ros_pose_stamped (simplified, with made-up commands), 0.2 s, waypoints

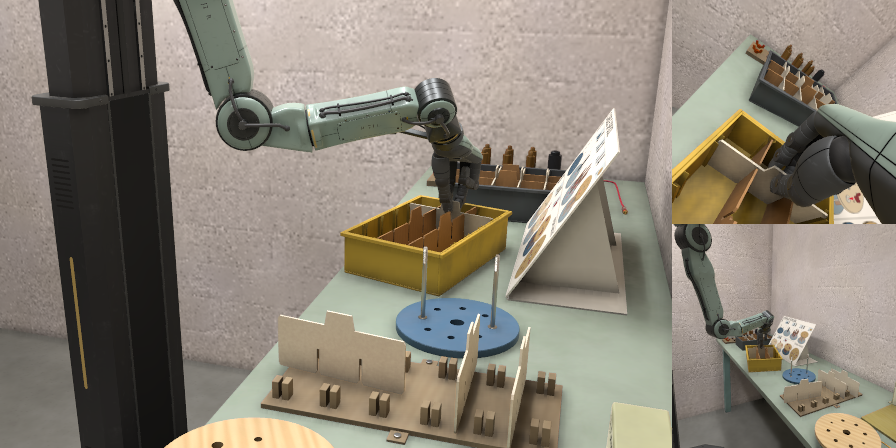R 471 332 98, 1 4 -100, 13 99 4, 1, tips 19 44 149, 32 65 151, 8 64 150, -13 52 67. Base. Camera 912 -1110 541, -42 85 -31, 90 44 0
pose: {position: {x: 0.4708, y: 0.3317, z: 0.0982}, orientation: {x: 0.065, y: 0.998, z: 0.021, w: 0.002}}
gripper: {position: 0.0007}
thumb: {thumb_x: 0.0190, thumb_y: 0.0445, thumb_z: 0.1493}
index: {index_x: 0.0315, index_y: 0.0646, index_z: 0.1512}
middle: {middle_x: 0.0079, middle_y: 0.0639, middle_z: 0.1502}
ring: {ring_x: -0.0135, ring_y: 0.0522, ring_z: 0.0669}
base: {forward: 0.0000, left: 0.0000, turn_left: 0.000}

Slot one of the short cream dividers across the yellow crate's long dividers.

pose: {position: {x: 0.4730, y: 0.3241, z: 0.1281}, orientation: {x: 0.065, y: 0.998, z: 0.023, w: 0.005}}
gripper: {position: 0.0091}
thumb: {thumb_x: 0.0191, thumb_y: 0.0388, thumb_z: 0.1493}
index: {index_x: 0.0315, index_y: 0.0703, index_z: 0.1506}
middle: {middle_x: 0.0079, middle_y: 0.0697, middle_z: 0.1501}
ring: {ring_x: -0.0135, ring_y: 0.0523, ring_z: 0.0669}
base: {forward: 0.0004, left: 0.0000, turn_left: 0.000}
